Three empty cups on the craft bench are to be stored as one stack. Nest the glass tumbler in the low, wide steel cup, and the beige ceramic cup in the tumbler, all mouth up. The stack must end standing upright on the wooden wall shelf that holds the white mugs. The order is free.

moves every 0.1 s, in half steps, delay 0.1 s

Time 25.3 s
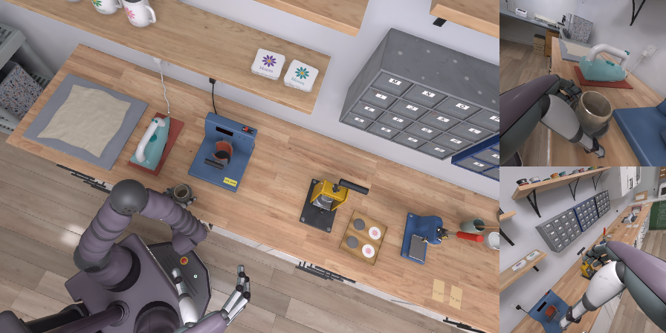C570 R497662250500557582600499501114t515476637i521609641m504609641r487610636l472611618e474702141 L457816329526559576594500467088t515514641i521410641m504410640r488413636l473412621e437706300

Lt501458502i499523497m500512498r500507499
Lt501459500i499525496m500514498r500508499l500502500
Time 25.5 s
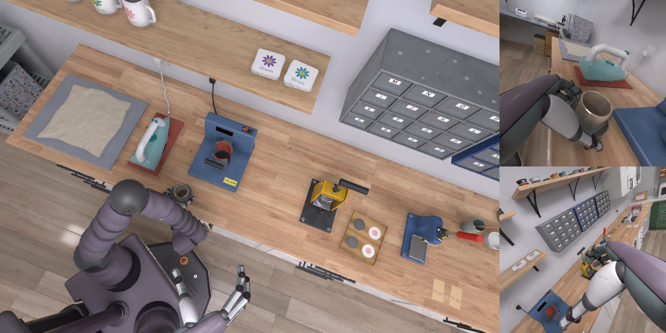C570 R497662250500557582600499501114t515476637i521609641m504609641r487610636l472611618e474702141 L457816329526559576594500467082t515508642i521411641m504411640r487413636l473411621e437706300

Li499526496m501515497
hold
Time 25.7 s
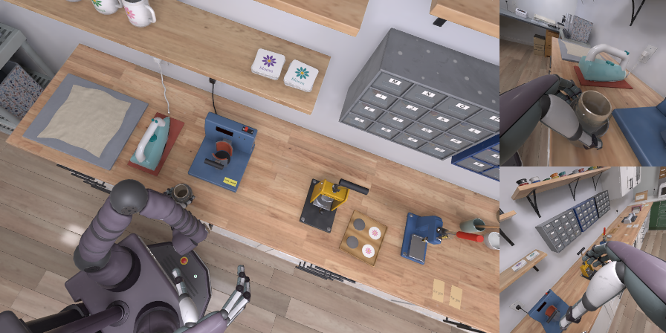C570 R497662250500557582600499501114t515476637i521609641m504609641r487610636l472611618e474702141 L457816329526559577594500467080t516506642i521411641m504411640r487413636l473412621e437706300

Lt500463500r501509499
hold
hold
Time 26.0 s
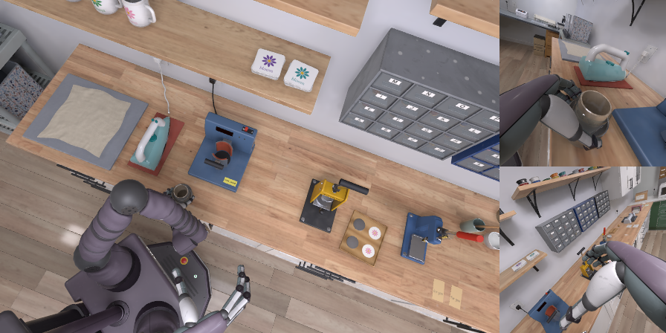C570 R497662250500557582600499501114t515476637i521609641m504609641r487610636l472611618e474702141 L457816329526559577595501467080t516506642i521411641m504412640r488413636l473413621e437706300

R496494498 L498494499
R498480499e500482500 L498482499e499480497
R496464500e500464500 L498464499e499462497
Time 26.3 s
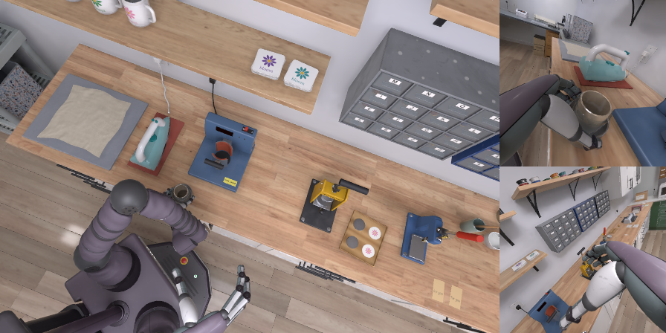C570 R497662250500557582600499501114t515476637i521609641m504609641r487610636l472611618e474701141 L457816329526559576594500467080t516507642i521411641m504412640r487413636l473413621e436706300

R496450500e501450498 L498448499e501448498
R496450500e501448498 L496446498e500448500
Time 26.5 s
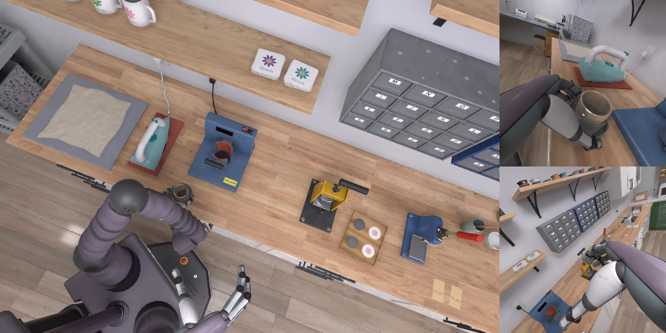C570 R497659251500557582600499501114t515476637i521609641m504609641r487610636l472611618e474697141 L457812329526559576594500467080t516507642i520411641m504412640r487413636l473413621e437702300

R496460498e501460498 L498458499e500458500
hold
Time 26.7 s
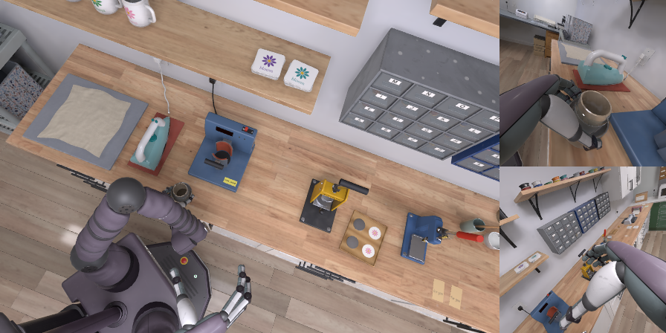C570 R497654251500557582600499501114t515476637i521609641m504609641r487610636l472611618e474693141 L457808329526559576594500467080t516507642i520411641m504412640r487413636l473413621e437698300

L498490499
hold
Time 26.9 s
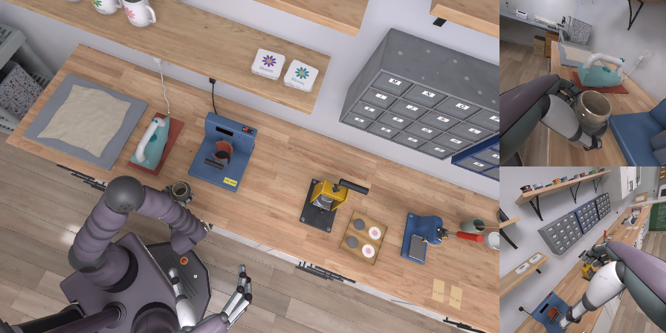C570 R497653250500557582600499501114t515476637i521609641m504609641r487610636l472611618e474692141 L457806329526559576594500467080t516507642i520411641m504412640r487413636l473413621e437697300

hold
L498486504
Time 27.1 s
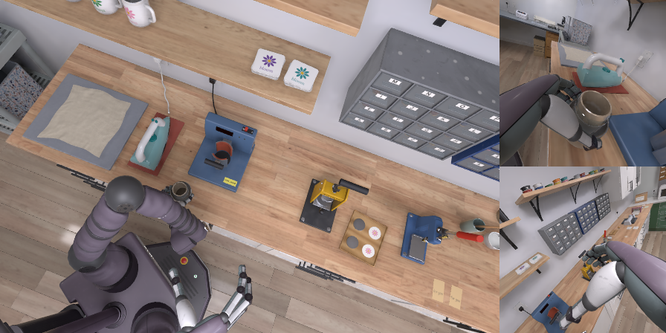C570 R497653250500557582600499501114t515476637i521609641m504609641r487610636l472611618e474692141 L457806329526559576594500467080t516507642i520411641m504412640r487413636l473413621e437697300

L499472511500502500500
L504448524500504500500
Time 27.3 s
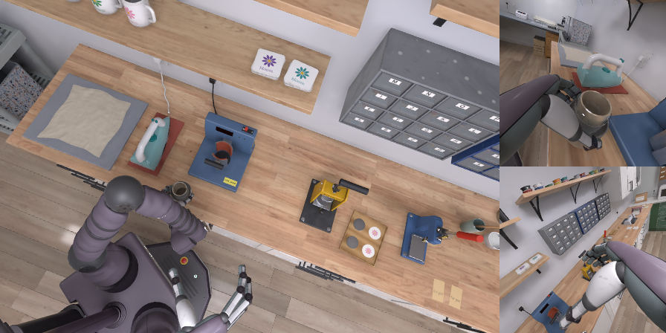C570 R497653250500557582600499501114t515476637i521609641m504609641r487610636l472611618e474692141 L457805329527559576594500467080t516507642i520411641m504412640r487413636l473413621e435696300

L508424535500506500500
L512400545501506498500
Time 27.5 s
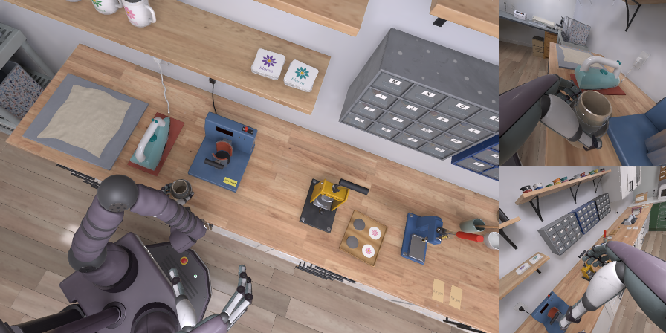C570 R497653251500557582600499501114t515476637i521609641m504609641r487610636l472611618e474692141 L458800332528559576594500466080t515507642i520411641m504412640r487413636l473413621e430692300

L513382552501506498500t499463500m500514498
L515372558501508498500
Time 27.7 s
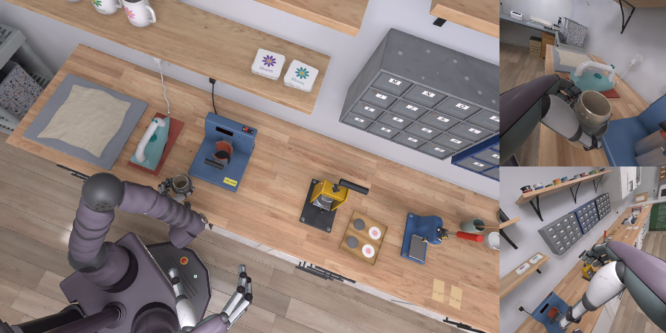C570 R497653251500557582600499501114t515476637i521609641m504609641r487610636l472611618e474692141 L459791336529559575593500464080t515507642i520411641m504412640r487413636l473413621e420688299

L516366560500508500500
L517366559502508501500
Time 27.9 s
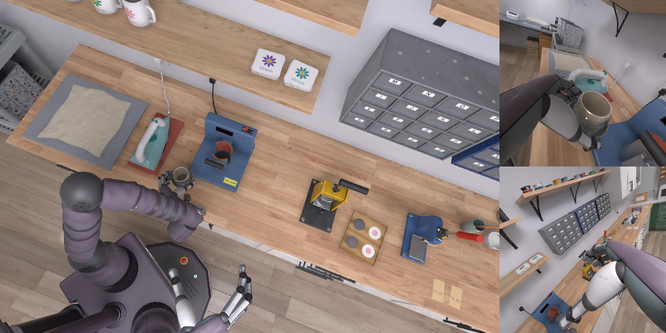C570 R497653251500557582600499501114t515476637i521609641m504609641r487610636l472611618e474692141 L461780341531559574592500462080t514507641i520412641m504412640r487414636l473413621e410684298

L517366559502508501500
L518366557503508499500
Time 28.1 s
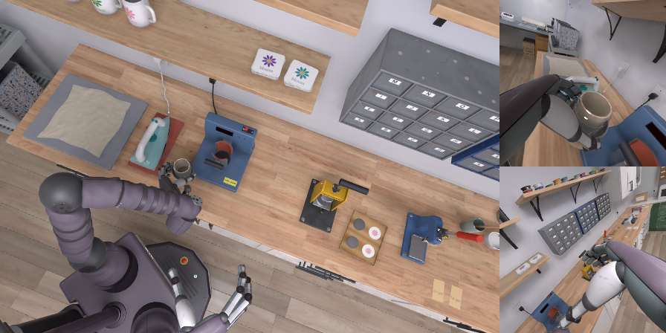C570 R497653251500557582600499501114t515476637i521609641m504609641r487610636l472611618e474692141 L463769346532559574592500460080t514507641i520412641m504412640r487414636l473413621e401682296

L518366557
L518366557501506498500
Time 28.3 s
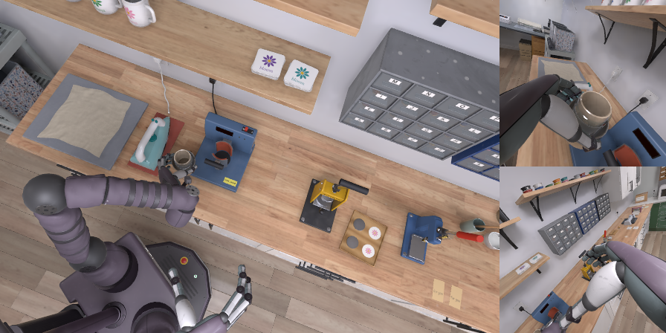C570 R497653251500557582600499501114t515476637i521609641m504609641r487610636l472611618e474692141 L464758351534559573591500458080t514507641i520412641m504412640r487414636l473413621e394681294

L518366555501506498500t502462501
L518364555501508498500
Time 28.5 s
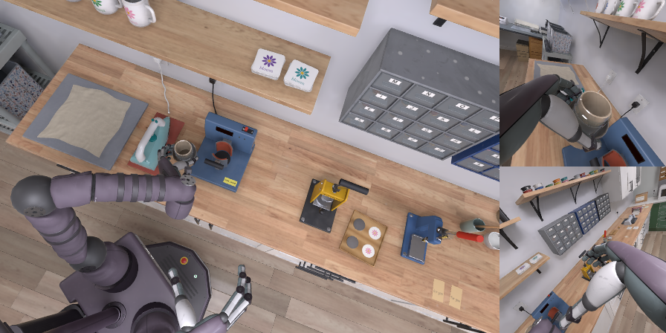C570 R497653251500557582600499501114t515476637i521609641m504609641r487610636l472611618e474692141 L466748356535559572590500456080t514507641i520412641m504412640r487414636l473413621e390680293

L518364555503510499500
L517362554502510501500
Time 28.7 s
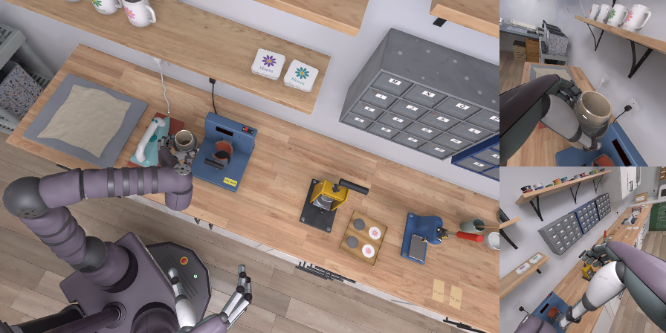C570 R497653251500557582600499501114t515476637i521609641m504609641r487610636l472611618e474692141 L468737360537559572589500454080t515508641i520412641m503413640r487414636l473413621e387680292

L517364554502510501500
L516364556501510498500
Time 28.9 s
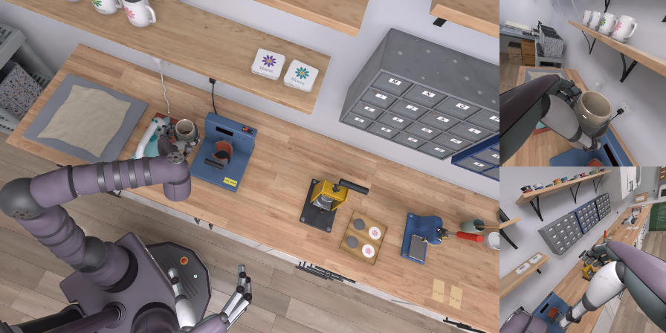C570 R497653251500557582600499501114t515476637i521609641m504609641r487610636l472611618e474692141 L469725365539559571588500452080t515508641i520412641m503413640r487414636l473413621e385680292

L516366556501512498500
L514366560501514498500
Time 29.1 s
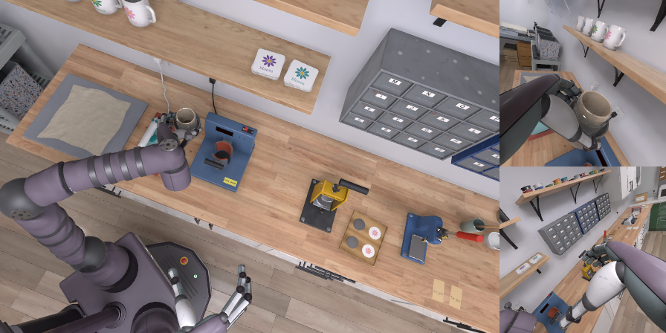C570 R497653251500557582600499501114t515476637i521609641m504609641r487610636l472611618e474692141 L471715369541559569586500449080t515508641i520412641m503413640r487414636l473413621e385680292

L514368564503514499500
L513372570503516499500
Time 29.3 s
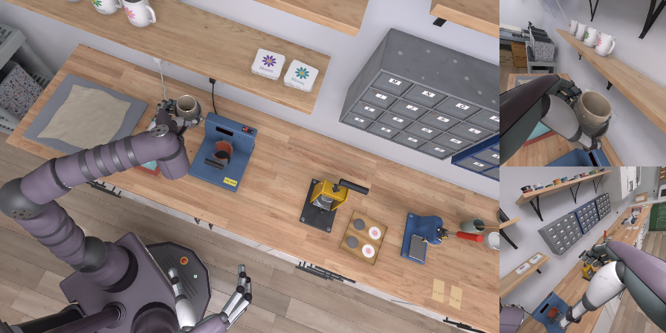C570 R497653251500557582600499501114t515476637i521609641m504609641r487610636l472611618e474692141 L473704375544559567584500446080t515508641i520412641m503413640r487414636l473413621e386680292

L515378577503516499500
L516388589501518498500
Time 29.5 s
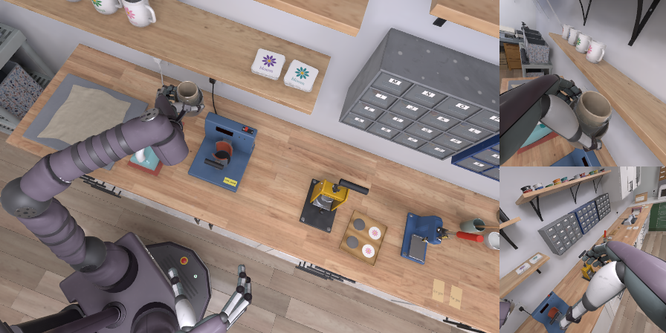C570 R497653251500557582600499501114t515476637i521609641m504609641r487610636l472611618e474692141 L474694381547559565581500442080t515508641i520412641m503413640r487414636l473413621e388680294

L519402602501520498500
L521424616503520499500
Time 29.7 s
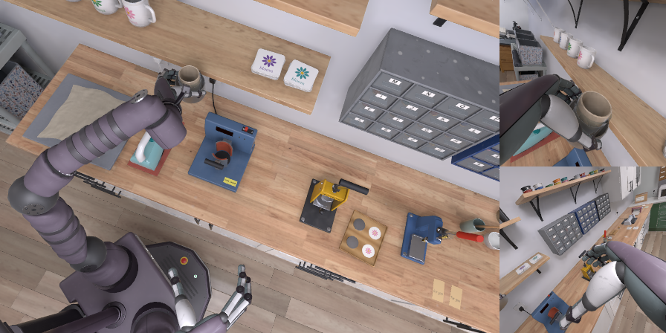C570 R497653251500557582600499501114t515476637i521609641m504609641r487610636l472611618e474692141 L476685389550560562578500438080t515508641i520412641m503413640r487414636l473413621e392681296

L523446626503520499500
L525472631503520499500
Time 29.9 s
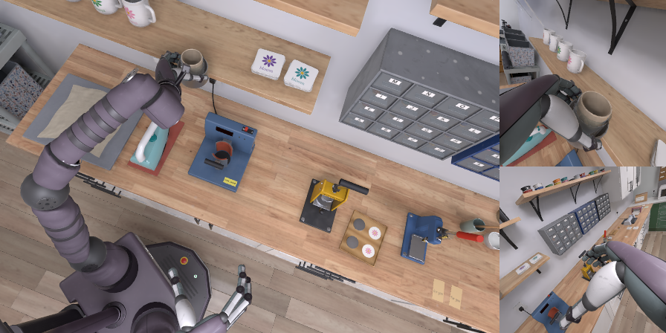C570 R497653251500557582600499501114t515476637i521609641m504609641r487610636l472611618e474692141 L478680399554560560574500433080t515508641i520412641m503413640r487414636l473413621e398683300

L526494629504520497500
L524516615504518497500
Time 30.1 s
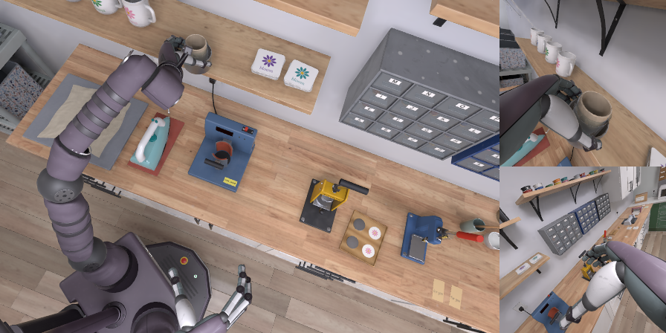C570 R497653251500557582600499501114t515476637i521609641m504609641r487610636l472611618e474692141 L481679409557560556570500429080t515508641i520412641m503413640r487414636l473413621e404687306

L519528595502516496500
L514528564501512498500
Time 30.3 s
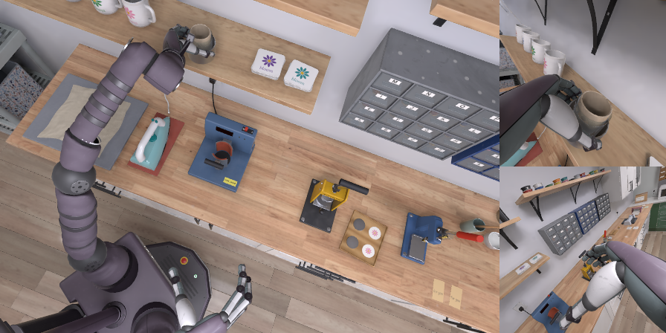C570 R497653251500557582600499501114t515476637i521609641m504609641r487610636l472611618e474692141 L483682418560559554567500426080t515508641i520412641m503413640r487414636l473413621e408691312

L507522536501508498500
L504512515
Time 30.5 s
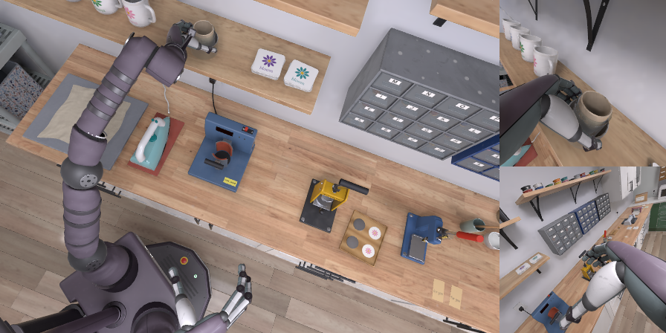C570 R497653251500557582600499501114t515476637i521609641m504609641r487610636l472611618e474692141 L484684423561559552565500424080t515508641i520412641m503413640r487414636l473413621e409693315

hold
hold
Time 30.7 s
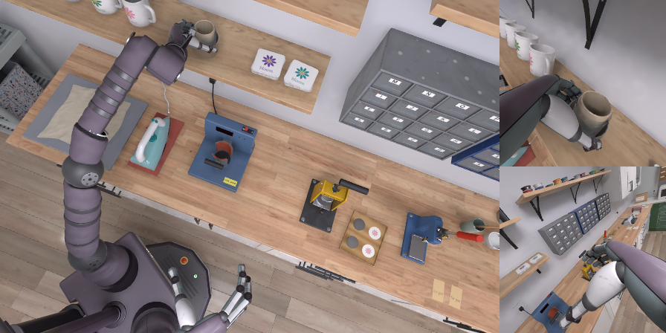C570 R496653251500557582600499501114t515476637i521609641m504609641r487610636l472611618e474692141 L484685423562559552564500423080t515508641i520412641m503413640r487414636l473413621e409694315

hold
hold
Lt502463501i500524497r500508499
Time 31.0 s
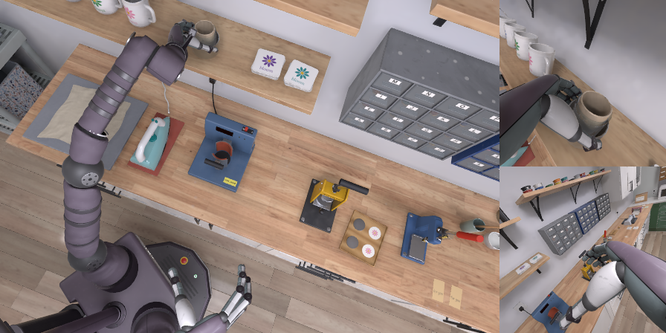C570 R497653251500557582600499501114t515476637i521609641m504609641r487610636l472611618e474692141 L484685424562559552564500423080t515508641i521412641m503413640r487414636l473413621e409694315

hold
L498496495
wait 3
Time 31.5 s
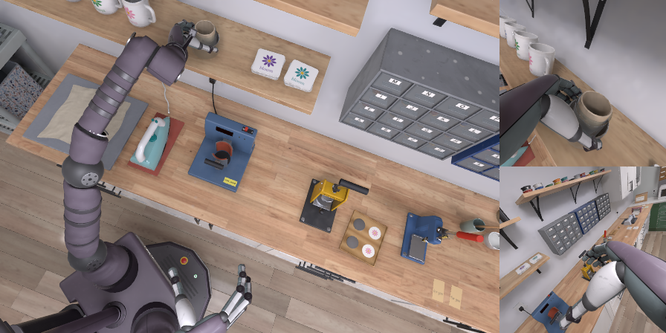C570 R497653251500557582600499501114t515476637i521609641m504609641r487610636l472611618e474692141 L485685423562559552564500423080t515508641i521412641m503413640r487414636l473413621e409693315

L498502495
L496508494503500499500
L496514494
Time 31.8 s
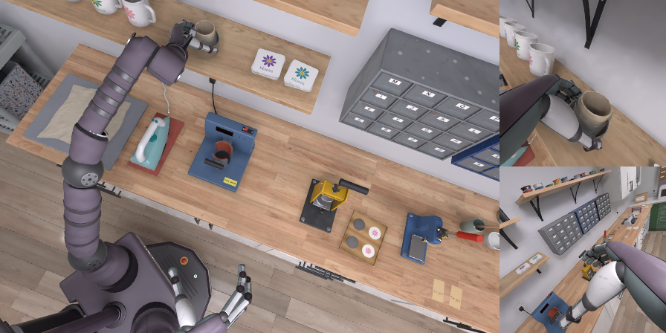C570 R497653251500557582600499501114t515476637i521609641m504609641r487610636l472611618e474692141 L485686423562559552564500423080t515508641i521412641m503413640r487414636l473413621e408693315

L495514496
L497510496503500499500
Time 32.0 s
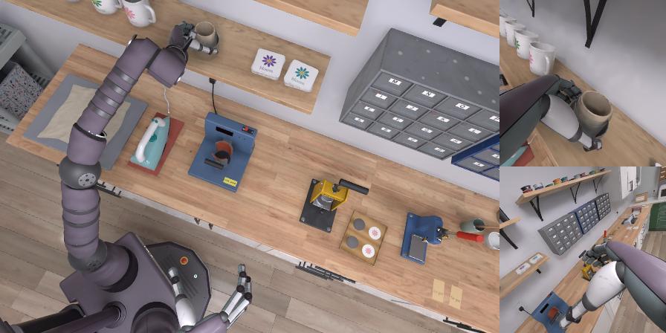C570 R497653251500557582600499501114t515476637i521609641m504609641r487610636l472611618e474692141 L484687423562558552564501423080t515508641i521412641m503413640r487414636l473413621e406692314

hold
hold
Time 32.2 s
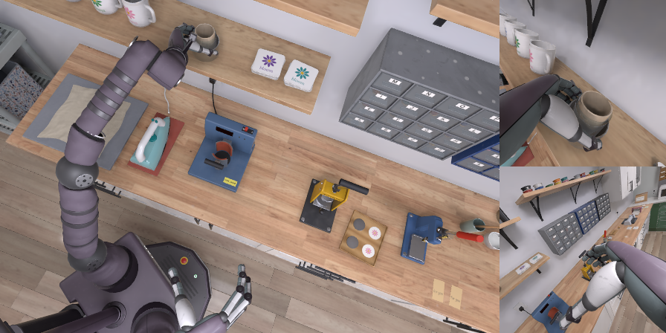C570 R497653251500557582600499501114t515476637i521609641m504609641r487610636l472611618e474692141 L484688423562558553564501423080t515508641i521412641m504413640r487414636l473413621e406692313

hold
hold
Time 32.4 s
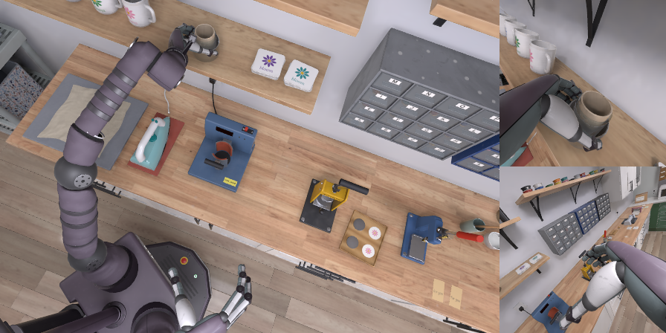C570 R497653251500557582600499501114t515476637i521609641m504609641r487610636l472611618e474692141 L484688423562557553564501423081t515509641i521412641m503413640r487414636l473413621e405692313

L499498497t500481502i500512499m500506499r500504500
Lt500499500i500500501m500501500r500500501
Lt500502500i500498500m500498500r500498500l500498500
Lt500503500i500496500m500496500r500496500l500495500
Lt500510498i500486499m500484500r500485499l500485500
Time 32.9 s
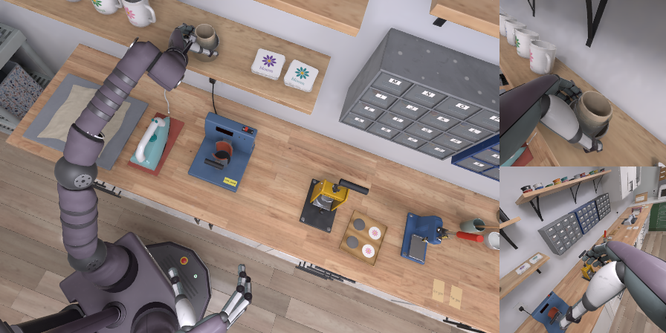C570 R497653251500557582600499501114t515476637i521609641m504609641r487610636l472611618e474692141 L484688423562557553564501423087t515512641i521409641m503410641r487412636l473411621e406692313

Lt501513496i500483499m500482500r500481500l500480498
Lt500510497i500489500m501488500r501486500
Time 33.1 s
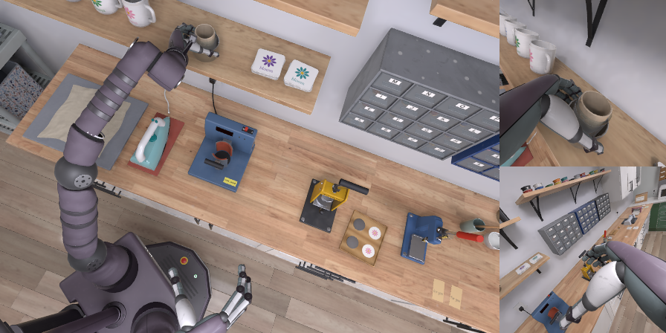C570 R497653251500557582600499501114t515476637i521609641m504609641r487610636l472611618e474692141 L484688423562557553564501423107t515519639i521398641m503397641r487399636l472397621e406692313

Lt500502500i500497500m501497500r501495500l500495499
hold
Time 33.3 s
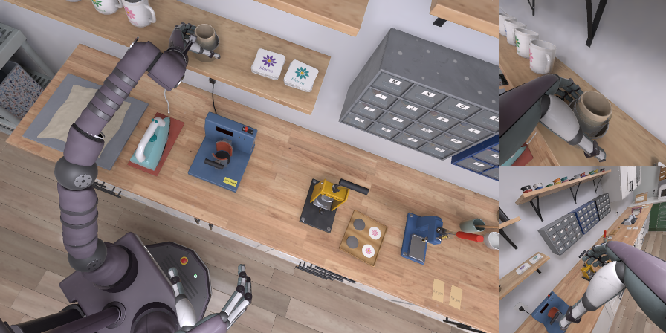C570 R497653251500557582600499501114t515476637i521609641m504609641r487610636l472611618e474692141 L484688423562557553564501423114t515523638i521394641m504394641r488394636l472391619e406692313

hold
L493496492l500501501
L481492484
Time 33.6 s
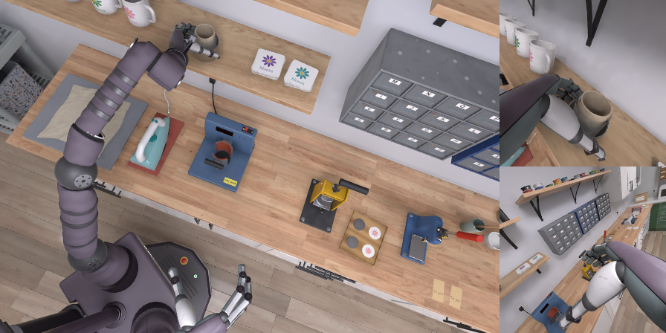C570 R497653251500557582600499501114t515476637i521609641m504609641r487610636l472611618e474692141 L484688423562557553564501423112t515521639i521395641m504394641r488394636l472392620e406692313

L465486470l500500501
L450480457
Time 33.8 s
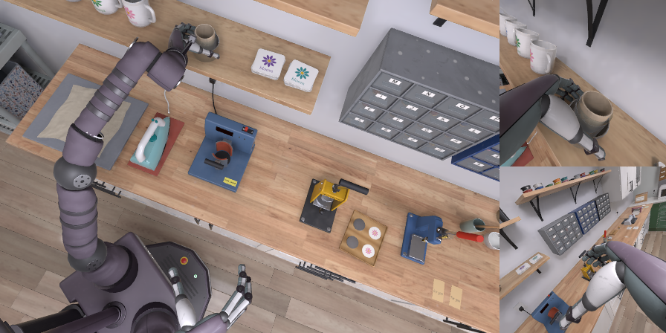C570 R497653251500557582600499501114t515476637i521609641m504609641r487610636l472611618e474692141 L483688422562557553564501423112t515521639i521395641m504394641r488394636l472392620e403690312

L432476442
L417472428
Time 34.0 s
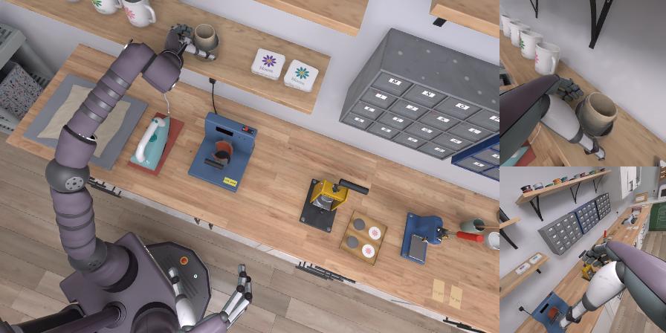C570 R497653251500557582600499501114t515476637i521609641m504609641r487610636l472611618e474692141 L479686418562557553564501423111t515521639i521395641m504394641r488394636l472393621e397687308

L407474421l500498499
L408478419
